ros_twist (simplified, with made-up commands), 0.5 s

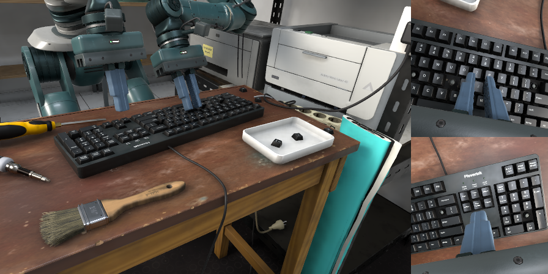R 459 -141 73, 30 -1 -96, -2 -100 0, 0. L 464 21 40, 53 0 -85, -2 -100 -1, 14. Base. Camera 921 -359 289, -64 60 -49, 65 75 7

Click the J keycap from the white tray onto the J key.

right_twist: {linear: {x: 0.000, y: 0.000, z: 0.000}, angular: {x: 0.00, y: 0.00, z: 0.00}}
right_gripper: {position: 0.000}
left_twist: {linear: {x: 0.000, y: -0.001, z: -0.004}, angular: {x: 0.00, y: 0.00, z: 0.02}}
left_gripper: {position: 0.029}
cmd_vel: {linear: {x: 0.000, y: 0.000}, angular: {z: 0.000}}
